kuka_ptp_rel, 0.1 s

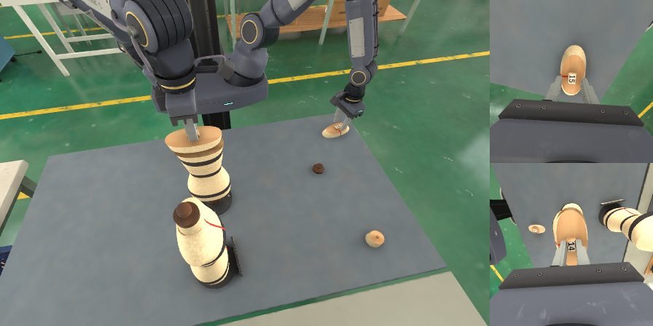R joints -12 41 25 68 -33 86 128, 522 -48 331, 0 -1 -100, 100 2 0, 17. L joints 37 31 -16 109 -10 26 62, 301 491 48, 0 0 -100, -97 -25 0, 37. Torso joints 589. Base. Camera 884 14 691, -58 9 -81, 17 99 -2

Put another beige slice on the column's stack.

R: PTP_REL {A1 -0.12, A2 0.18, A3 -0.05, A4 -0.01, A5 -0.03, A6 -0.14, A7 0.14}
R: GRIP(0.0)
L: PTP_REL {A1 0.27, A2 0.78, A3 0.07, A4 0.00, A5 0.11, A6 -0.81, A7 -0.10}
